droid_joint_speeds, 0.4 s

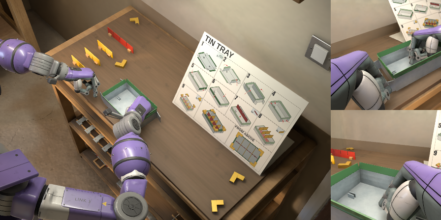R joints 96 49 -77 109 -140 35 -103, 585 -48 26, 13 58 -81, 97 10 22, 0, tips 21 44 80, 19 40 121, 6 44 74, -10 40 66. L joints 100 58 -74 128 47 -55 73, 503 75 59, 6 -40 -92, -97 18 -15, 0, tips 21 -44 80, 17 -48 124, 6 -44 74, -10 -40 66. Torso joints 330. Base. Camera 96 -785 1184, 39 45 -80, 74 -67 -1

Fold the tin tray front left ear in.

[0.00, 0.00, 0.00, -0.01, 0.00, 0.00, 0.00, 1.00, 0.000, 0.000, 0.000, 0.003, -0.002, -0.001, 0.000, 0.000, 0.000, 0.000, 0.000, 0.000, 0.00, -0.24, -0.04, -0.32, -0.04, 0.04, -0.01, 1.00, 0.000, 0.000, 0.000, 0.001, -0.003, 0.002, 0.000, 0.000, 0.000, 0.000, 0.000, 0.000, -0.001, 0.000, 0.000, 0.000]
